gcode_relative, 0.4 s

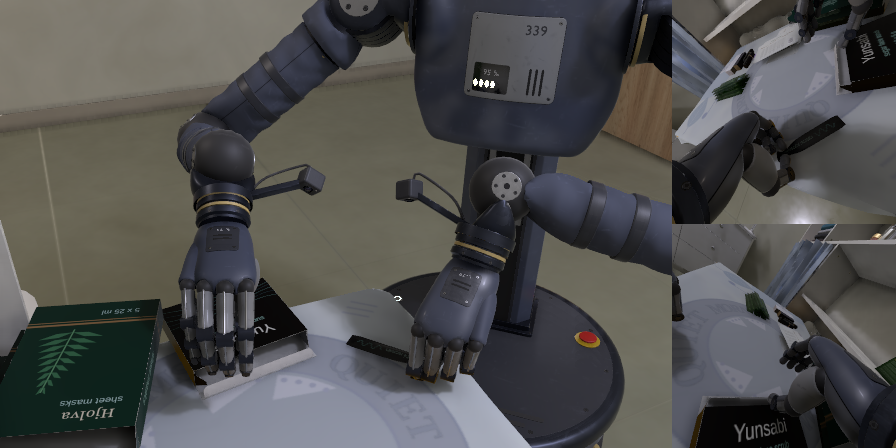R 576 -195 644, 31 16 -94, 84 41 35, 49, tips 15 15 124, 21 79 126, 4 79 125, -12 80 122, -27 82 110. L 472 -17 586, -1 -10 -99, -99 13 0, 1, tips 17 -34 107, 19 -56 108, 6 -44 74, -10 -40 66, -21 -39 60. Camera 1042 89 1104, -81 -31 -50, -35 94 0

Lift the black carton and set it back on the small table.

T1 G91 G1 X-46.9 Y-43.6 Z13.5 A6.4 B-11.6 C3.7 S49.5
T2 G91 G1 X0.0 Y0.0 Z0.0 A0.0 B0.0 C0.0 S0.5
T2 M100 (thumb) 0.0 -3.1 -0.6
T2 M100 (index) -0.2 3.9 -0.8
